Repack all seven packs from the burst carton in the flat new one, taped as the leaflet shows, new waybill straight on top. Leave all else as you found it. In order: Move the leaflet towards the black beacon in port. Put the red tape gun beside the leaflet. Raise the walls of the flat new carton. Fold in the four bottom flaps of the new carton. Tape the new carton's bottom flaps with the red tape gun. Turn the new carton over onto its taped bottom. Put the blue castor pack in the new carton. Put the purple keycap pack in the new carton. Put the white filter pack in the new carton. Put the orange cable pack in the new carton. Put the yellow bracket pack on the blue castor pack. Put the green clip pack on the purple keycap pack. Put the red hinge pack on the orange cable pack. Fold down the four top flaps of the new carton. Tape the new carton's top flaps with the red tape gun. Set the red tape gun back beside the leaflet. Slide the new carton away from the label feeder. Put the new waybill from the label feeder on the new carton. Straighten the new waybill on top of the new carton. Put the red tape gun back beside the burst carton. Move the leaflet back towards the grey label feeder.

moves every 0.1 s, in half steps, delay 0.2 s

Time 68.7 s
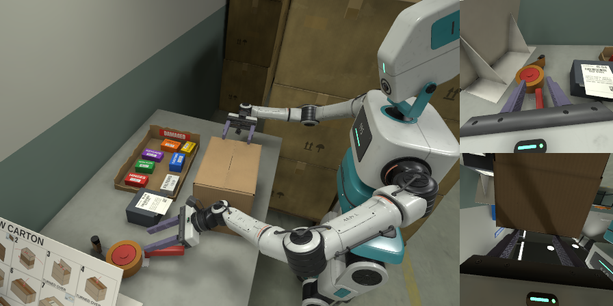C539 R523667479482493402598500482090e608664534 L454705385414550492490500600055e555638340

hold
hold
L498532500
L498560498500502500500
L498570500
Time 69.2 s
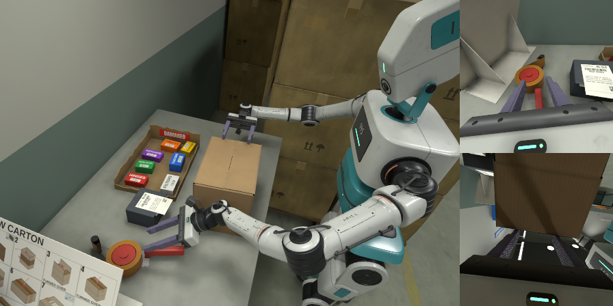C539 R523667479482493402598500482090e608664534 L454706385414550492490500600055e555638340

L498566500
L500556502
L500544502
L498524500
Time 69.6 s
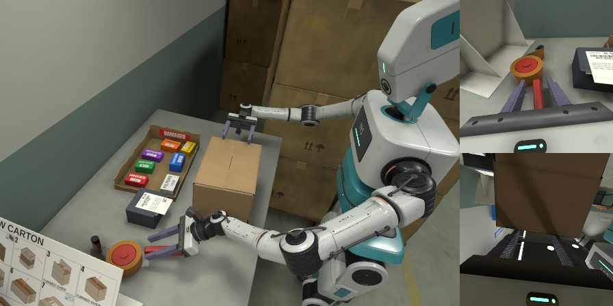C539 R523667479482493402598500482090e608664534 L454719384414550492491500600055e556645344

hold
hold
L498504502498500500460
L498504502498500500460
